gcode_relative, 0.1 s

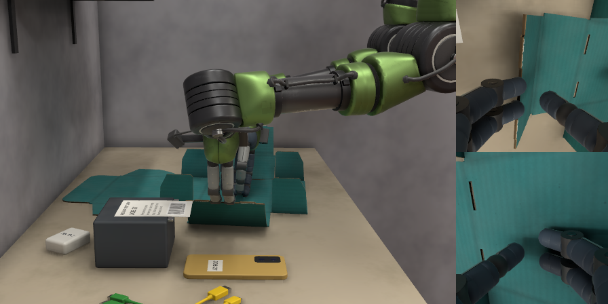R 465 9 23, 8 42 -90, 3 -91 -42, 12, tips 0 -16 145, 12 14 147, -12 13 146. L 476 211 80, 0 -41 -91, 0 -91 41, 12, tips 0 16 145, 12 -14 146, -12 -14 146. Base. Camera 381 1118 363, 10 -97 -23, -100 -10 0

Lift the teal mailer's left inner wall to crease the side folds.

T1 G91 G1 X0.0 Y0.0 Z0.0 A0.0 B0.0 C0.0 S18.7
T1 M100 (middle) 0.0 1.3 0.4
T2 G91 G1 X0.0 Y-10.9 Z10.8 A0.0 B0.0 C0.0 S6.6
